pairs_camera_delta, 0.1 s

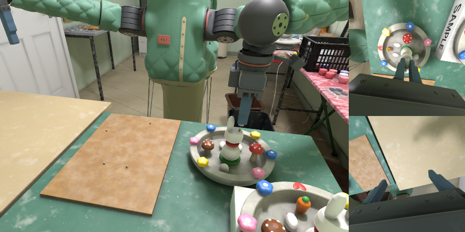R -449 -196 536, -1 86 51, -97 -14 21, 110. L 162 2 510, -1 86 51, -27 49 -83, 12. Camera 406, 1 -86 -51

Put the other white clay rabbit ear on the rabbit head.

R: position x=+0 y=-1 z=+0 rotation rx=-0.1 ry=+0.0 rz=+0.0 | L: position x=-1 y=+3 z=+2 rotation rx=+0.0 ry=-0.1 rz=-0.1 grip=-4
